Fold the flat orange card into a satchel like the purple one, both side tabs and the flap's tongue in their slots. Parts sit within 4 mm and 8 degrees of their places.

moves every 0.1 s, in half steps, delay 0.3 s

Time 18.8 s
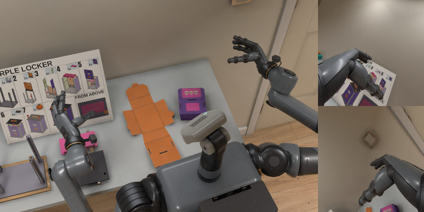C555 R571807525404509528529514595096t517487622i529606624m506607625r482607621e662813417 L432813469527525593585539465096t517513622i529394624m506393625r482393621e460882366

hold
Lt507496501i500497499m500499500
Lt537474501i501488494m500491498r500496499
Lt558444488i503473483m500475493r499487495
Lt551419468i504468476m500467487r497473485
Lt512412454i503476481m500470484r497470480
Lt483435462m500479484
Lt480468482i501495494m500491492
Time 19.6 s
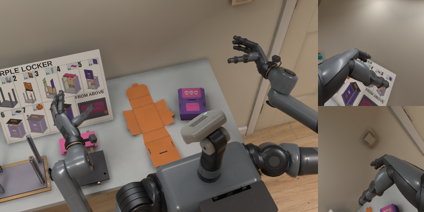C555 R571807525404509528529514595096t517487622i529606624m506607625r482607621e662813417 L432813469527525593585539465084t566477619i531378615m506376621r481384618e460882366

Lt489491497i500499499m500499498r500497497
Lt496508507i497522517m500527517r501510508
Lt491522512i494556527m500572516r505550521
Lt481535511i492579521m500597481r508590500
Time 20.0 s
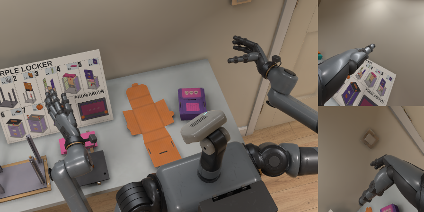C555 R571807525404509528529514595096t517487622i529606624m506607625r482607621e662813417 L432813469527525593585539465028t564400576i533361602m506350604r478358600e460882366

Lt469543501i493568506m500574455r507585461
Lt470536494m500533456r503549447
Lt481522495
Lt490508494i500502500
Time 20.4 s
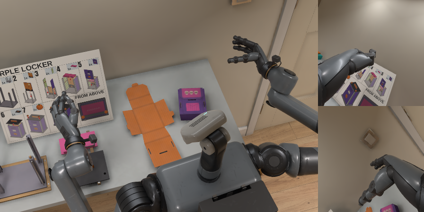C555 R571807525404509528529514595096t517487622i529606624m506607625r482607621e662813417 L432813469527525593585539465000t550425588i526426629m506441608r485431614e460882366

Lt490505495i500495501
Rt507504501i500503499m500501500 Lt490505497i500495502m500500499
Rt537526501i501512494m500509498r500504499 Lt491503496
Rt558556488i503527483m500525493r499513495 Lt491503497i501492503
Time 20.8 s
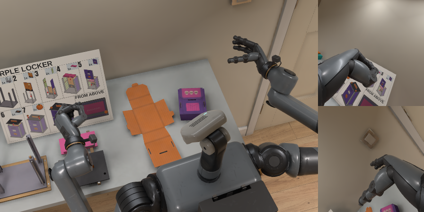C555 R571807525404509528529514595096t517487622i529606624m506607625r482607621e662813417 L432813469527525593585539465000t535453586i523459621m506456576r487459567e460882366

Rt551581468i504532476m500533487r497527485 Lt492502496
Rt512588454i503524481m500530484r497530480 Lt492503497
Rt483565462m500521484 Li501489504
Rt480532482i501505494m500509491 Lt492504496
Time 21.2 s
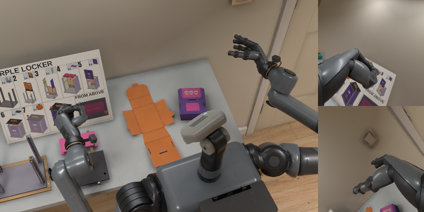C555 R571807525404509528529514595084t566523619i531622615m506625621r481616618e662813417 L432813469527525593585539465000t534456585i523463619m506456575r487459567e460882366

Rt489509497i500501499m500501498r500503497 Lt493504496i501488505
Rt496492507i497478517m500473517r501490508 Lt493503497
Rt491478512i494444527m500428517r505452521 Lt493504496
Rt480465511i492421521m500403482r508411501 Li501486506
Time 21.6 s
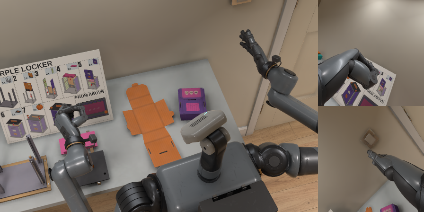C555 R571807525404509528529514595029t565599576i533639601m506650604r478641600e662813417 L432813469527525593585539465000t534456585i523464619m506456575r487459567e460882366

Rt469456501i493432506m500425455r507414462 Lt494504497
Rt470464494m500467456r503449448 Lt494504496
Rt482480494
Rt490491495i500498500m500499494
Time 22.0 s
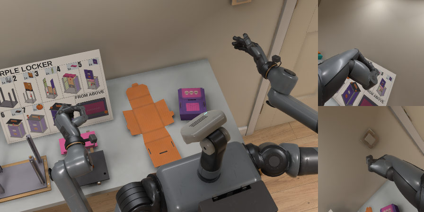C555 R571807525404509528529514595000t549574588i526574629m506560609r485570615e662813417 L432813469527525593585539465000t535457585i522465618m506456575r487459567e460882366

Rt490497494i500505502r500500496 Lt497503497i501493502
R500496500t491497494i500505502 L500496500t498502498i500495502
R500488500t491497495i500505502e500488500 L500488500t498501499e500488500
R500476500t491496496e500474500 L500474500t498500498i500498501e501474498
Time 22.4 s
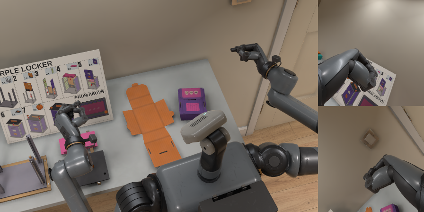C555 R571807525404509528529514595000t535547586i523541621m506544576r487540568e662813417 L432813469527525593585539465000t529459582i523453624m506456575r487459567e460882366

R500462500t491497496i501508503e500462500 L500462500t497499498e501462498
R501454498t491497497e500454500 L500454500i500501500e496458502
R500448500t492497498i501510504e500450500 L500448500t498498498e491456505
R500450500t492497496i501511505e500452500 L500450500t499498499e493456505
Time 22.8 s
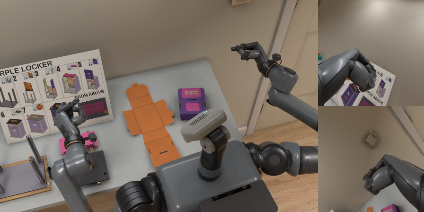C555 R571804525404509528529514595000t534545585i523537619m506544575r487540567e662810417 L432810469527525593585539465000t527459582i524450625m506456575r487459567e460879366

R500456500e500456500 L500456500e500458500
R500458500t493497497e500460500 L500460500i500500499e503458497
R500458500t493496496i501512505e500460500 L500460500e501458498
R500458500t493496497e500458500 L500458500t500499499e500458500
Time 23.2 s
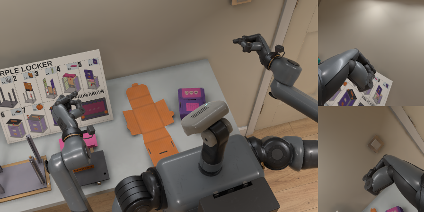C555 R571792525404509527529514595000t535544585i523535619m506544575r487540567e662797417 L432798469527525593585539465000t525457581i524452624m506456575r487459567e459867367

R500460500t493496496i501513505e500458500 L500458500i500498501e501458498
R500456500t496499497i501507502e500458500 L500456500e500458500
R501454498t498501498i500501501e500456500 L500456500i500499500e499458502
R501460498e500460500 L498460499e503460500
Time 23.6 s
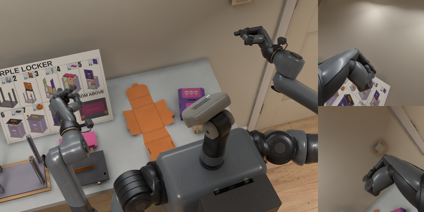C555 R571784525404509528529514595000t531541583i523543622m506544575r487540567e662791417 L432790469527525593585539465000t524457581i523454624m506456575r487459567e459860367

R500460500t498501498e500460500 L498460499e504460498
R500456500t498501499i500501500e500458500 L500458500i500499500e501458498
R500460500t498502499i500501500e500460500 L500460500e503458497
R500470500t500501499i500501500e500468500 L500470500e512460492
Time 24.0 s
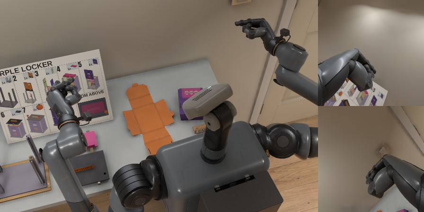C555 R571774525404509528529514595000t526541581i524548624m506544575r487540567e662779417 L432780469527525593585539465000t524457581i523453624m506456575r487459567e459849367

R500482500t500501499i500502501e500480500 L501482498e512474492
Rt500501499
hold
Rt500501499i500500499 L499500502
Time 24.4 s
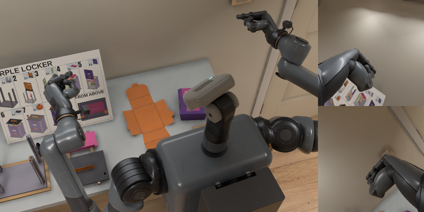C555 R571767525404509528529514595000t525542581i523546623m506544575r487540567e662773417 L432772469527525593585539465000t524457581i523453624m506456575r487459567e460842366

Rt499502499
Rt499501499
R497502500t500501499i500502501 L502500501504500498500
R492506501504500501500 L506508505511500493500
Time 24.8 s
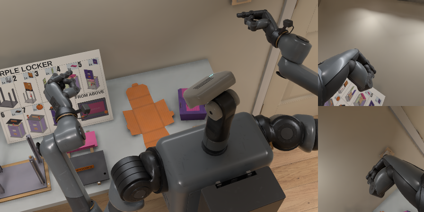C555 R571766525404509528529514595000t525543581i524548624m506544575r487540567e662772417 L432772469527525593585539465000t524457581i523453624m506456575r487459567e461841366

R483510502509498502500i500501500 L508518512518498487500e552512490
R476516504512498504500 L513524518528498479500e558506470
R471522505515498504500 L517532521534500474500e549496452
R463528504516496503500 L520538523541504469500e540492453
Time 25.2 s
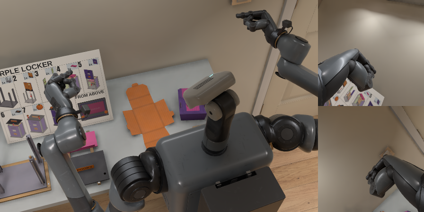C555 R569767525404508528528512595000t524543581i524548624m506544575r487540567e662777419 L432773470527519594587537467000t524457581i523453624m506456575r487459567e467843365

R459532503517496501500 L520542526543506465500e518488458
R458532505518496499500 L519544528543508463500
R459534506520496498500 L519548528538510462500
R461534504518496497500 L518550525537512460500e426474487
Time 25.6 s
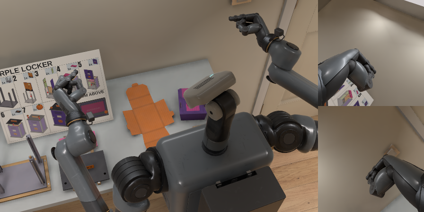C555 R562772526403503526526502597000t524543581i523547624m506544575r487540567e658797425 L437779474529487595593526475000t524457581i523453624m506456575r487459567e475841356

R462534503518496494500 L520546523537514460500
R465534502518498494500 L524544524535516459500
R466536504519498492500 L524544524533518459500
R466534504518498491500 L524544524531520458500
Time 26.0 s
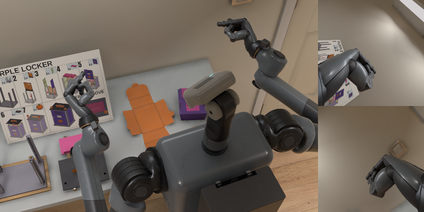C555 R553779527403501524523488597000t524543581i523547624m506544575r487540567e649813430 L441788480527453584596505472000t524457581i523453624m506456575r487459567e461836352

R466534504516498490500 L524546522530522460500
R465534502516500490500 L525546520528524459500
R466534501516500487500 L526544518528524459500
R466534501516500487500 L525544517527526457500
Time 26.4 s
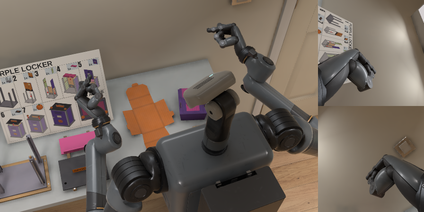C555 R545787528403504523521474594000t524543581i523547624m506544575r487540567e641824431 L446798484518427566589485458000t524457581i523453624m506456575r487459567e457838360

R468534502514500486500 L526544516524528458500
R469536501515502484500 L527544514523530459500
R467534499514502483500 L528542510521530458500
R467534499511502483500 L528540507518532458500
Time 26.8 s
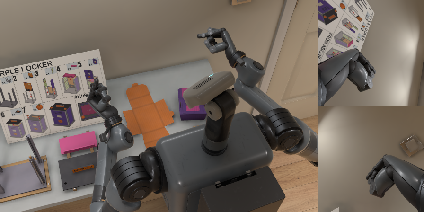C555 R538795528403511524518461590000t524543581i523547624m506544575r487540567e633830432 L451807487503411546572470438000t524457581i523453624m506456575r487459567e457840368

R470534499511502483500 L528540507517532457500
R468534498512504482500 L527540504515532456500
R468534498511504480500 L529536503512532456500
R468534498509502482500 L528536500511532455500
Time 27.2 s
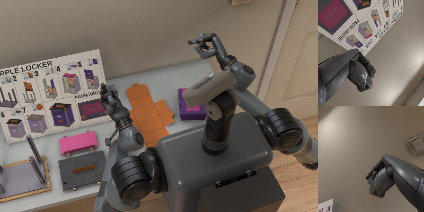C555 R530803528406521526513450586000t524543581i523547624m506544575r487540567e628834432 L457816489483407534544462419000t524457581i523453624m506456575r487459567e457841372

R470534499508502481500e495500516 L527536498509532453500
R470534499509504479500e499496520 L527534496508530452500
R471534497508504478500e498496519 L527532496504528450500
R471534497506504479500e498496519 L528530494504528450500
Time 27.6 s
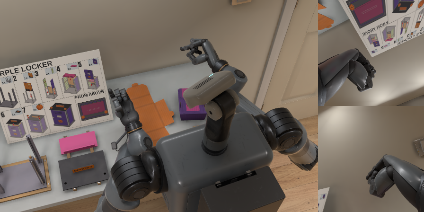C555 R524810528409530530508443582000t524543581i523547624m506544575r487540567e625836433 L461823490463413531515461409000t524457581i523453624m506456575r487459567e457841372

R471534495506504479500e501494524 L526530493504526450500
R471534495506502477500e503490528 L525530492502526450500
R471534497506502477500e502488532 L525528492500524449500
R471534497505502478500e501488534 L523526490500522446500
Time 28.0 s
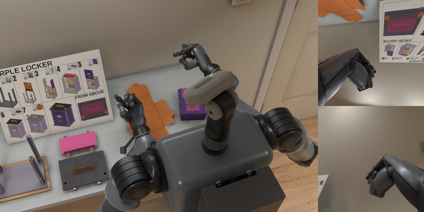C555 R517819528417543536500437577000t524543581i523547624m506544575r487540567e624835438 L467832489438432539477468408000t524457581i523453624m506456575r487459567e458840369

R473534496503502477500e500488536 L523526490498520445500
R473534496503502477500e498488537 L523524490498518445500
R471534495504502475500 L522524489498516445500
R473534496504500475500 L520524488497514443500
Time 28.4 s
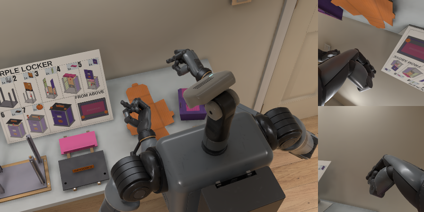C555 R512826527425554539492434575000t524543581i523547624m506544575r487540567e624834443 L471839487425456549454481413000t524457581i523453624m506456575r487459567e457839366

R474534494503500477500 L519522489495512445500
R474534494503500477500 L519520489494510444500
R472536493503500477500 L516520490495508442500
R472536493503498477500 L516522490494506441500
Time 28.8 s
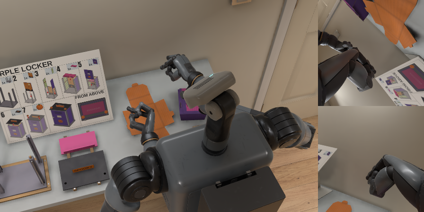C555 R506835527438566542479434573000t524543581i523547624m506544575r487540567e621831453 L476846485420495560439506421000t524457581i523453624m506456575r487459567e458838360

R474536494503496477500 L514522488492504443500
R475536496503496477500 L514522488492504443500
R475536496502496476500e476490530 L513522490489504443500
R474538494500496477500e476490530 L512520492488504444500
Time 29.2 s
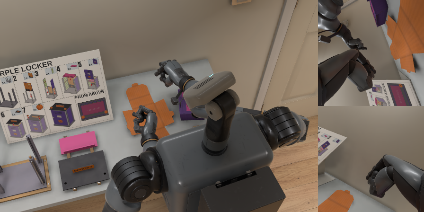C555 R501842525448574543469437571000t524543581i523547624m506544575r487540567e618830457 L480851483428527564441526423000t524457581i523453624m506456575r487459567e459837356

R474538494502494478500 L510520490487502443500
R475540496502492478500 L510522490487502443500
R478540495502492478500 L510520490487502443500
R478538495502490481500 L506518492483500445500
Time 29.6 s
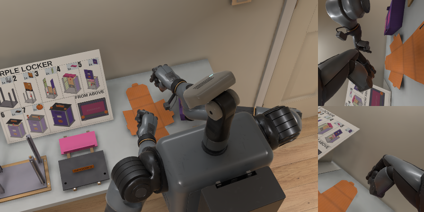C555 R495852524462582543455443569000t524543581i523547624m506544575r487540567e611829464 L484858481452562562457544421000t524457581i523453624m506456575r487459567e461836351

R481534495501488483500 L505516494482500449500
R484532497498490486500 L504516495484500456500
R488526498499492489500 L503514497486500466500
R491518498499492492500 L503508497492500475500
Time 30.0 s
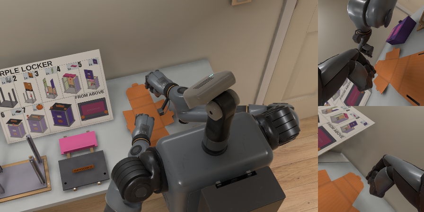C555 R491861523472586543442449564000t524543581i523547624m506544575r487540567e606828468 L487863479483583553476549416000t524457581i523453624m506456575r487459567e456833350

R494512498 L501506496494500482500
hold
L500500500
hold
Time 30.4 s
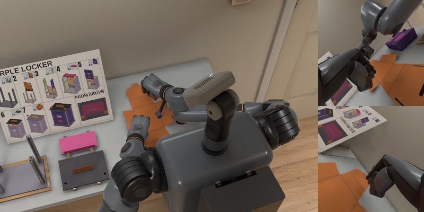C555 R489865523476588541435454561000t524543581i523547624m506544575r487540567e604827469 L488866478503589546487546412000t524457581i523453624m506456575r487459567e452832351

hold
R509520502500498500500e508498499 L510524498
R516540503 L517546495
R514546501 L512550497
R506538499 L504540498
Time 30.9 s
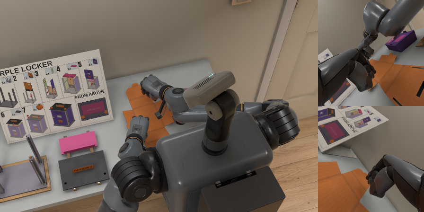C555 R489866523476588540434455560000t524543581i523547624m506544575r487540567e604827469 L488866477506589545489546412000t524457581i523453624m506456575r487459567e453832351

R500530500 L498530499
R500522500 L498522499
R500510500 L500512500
Ri500502501 Li500498501
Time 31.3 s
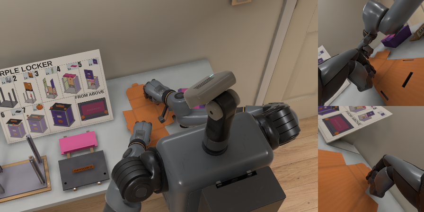C555 R491875523476588540434455560000t524543581i523547624m506544575r487540567e604829467 L491876477506589545489545412000t524457581i523453624m506456575r487459567e459834350

Ri500501500 Li500499500
hold
hold
R503508500498502499500i500501501 L497508500
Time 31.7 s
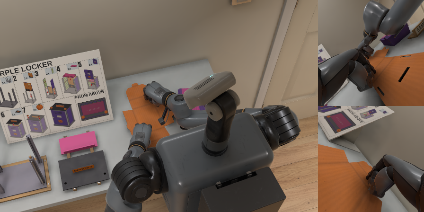C555 R491877523476588541434454560000t524543581i524548624m506544575r487540567e604830466 L491877477506589546489546412000t524457581i524452624m506456575r487459567e460835350

R508510499497506500500 L492510501497504500500
R516510500496510502500 L484510500499512502500
R521510499496514502500t499501500 L477510500499518502500
R525510497495520503500 L473508499497522500500i500501500
R527510496495522503500e509512479 L473508499497524500500
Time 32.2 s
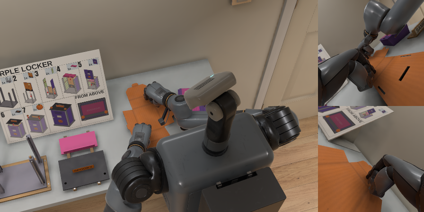C555 R492877522476588540436454562000t524544581i524551625m506544575r487540567e604831465 L490878477507589545486546412000t524457581i524452624m506456575r487459567e459834350

R528508494495522503500e508510481 L474508500499526502500i500501500
R528508494495522503500i499493498e506512477 L475508503499526502500i500503499
R522508495496520505500e503512477 L478508502497522500500t499499500i500504498
R518508494496518505500i499492498 L480508502497518500500i500505498
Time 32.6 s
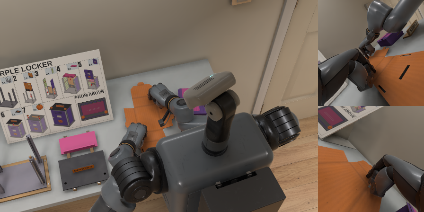C555 R497877521478589541447454571000t523544581i524554626m506544575r487540567e606833461 L486878476515589544472546416000t524456581i524450625m506456575r487459567e443827354

R514508496496514502500i499491497 L483508502499514502500i500505498
R511508496497508500500i499491497 L486508502499510502500
Li499506498
R504506501498502499500i499489496 L496506502i499507498
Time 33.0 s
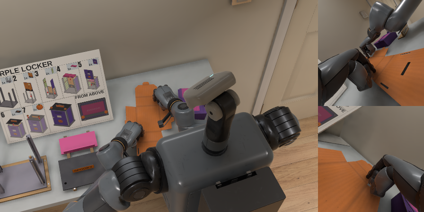C555 R501877520479589541460454579000t523544581i524552625m506544575r487540567e607836455 L483878476522589541458546422000t524456581i524449625m506456575r487459567e429817362

R499496502 L502496501
R497482497i499490496 L507482508i499507497
R507472472 L507476539i499507497
R524470442i500499500 L502480568i500501499
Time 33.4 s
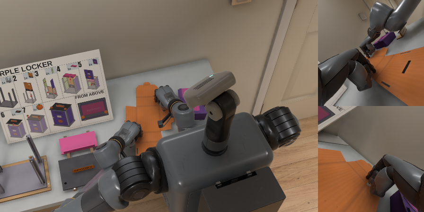C555 R501877519480589541462454580000t523544581i523546623m506544575r487540567e607836455 L482877477523589540457546423000t523456580i524452624m506456575r487459567e427816364

R532472425500502500500i500502501e541500469 L501498565t500499500i500499500
R533474424e539498467 L502514545
R537486422e541498461 L500520523i500498501
R541498420e543496455 L498518506
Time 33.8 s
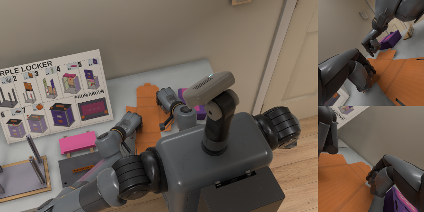C555 R504872511480589541461455580000t523543581i523545623m506544575r487540567e610836452 L483874486523589540456546423000t523457581i523454623m506456575r487459567e425815371

R543504421500502500500e545494454 Li500499500
R542506429e541490459 L501504498i500501500
R535514456
R526520487 L500504500
